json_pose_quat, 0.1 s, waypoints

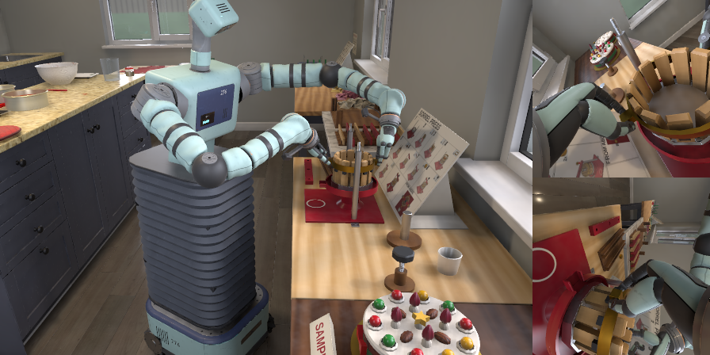R 486 97 159, 56 34 -75, -50 86 2, 4, tips 12 28 104, 13 53 105, 5 38 53. L 624 179 159, -16 -9 -98, -50 86 0, 5, tips 13 -27 104, 14 -52 105, 5 -38 52. Base. Camera 1031 -1043 629, -52 76 -39, 83 56 -2
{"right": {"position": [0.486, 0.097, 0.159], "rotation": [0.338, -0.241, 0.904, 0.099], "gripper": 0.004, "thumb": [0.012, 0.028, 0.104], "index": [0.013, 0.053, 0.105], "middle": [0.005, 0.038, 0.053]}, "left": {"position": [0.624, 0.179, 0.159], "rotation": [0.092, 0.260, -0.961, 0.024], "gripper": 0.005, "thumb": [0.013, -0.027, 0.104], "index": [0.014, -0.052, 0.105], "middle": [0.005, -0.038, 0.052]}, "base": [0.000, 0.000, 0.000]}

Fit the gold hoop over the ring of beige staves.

{"right": {"position": [0.487, 0.097, 0.160], "rotation": [0.337, -0.242, 0.905, 0.099], "gripper": 0.006, "thumb": [0.012, 0.027, 0.104], "middle": [0.005, 0.038, 0.052]}, "left": {"rotation": [0.089, 0.260, -0.961, 0.022], "gripper": 0.006, "thumb": [0.013, -0.026, 0.104]}}
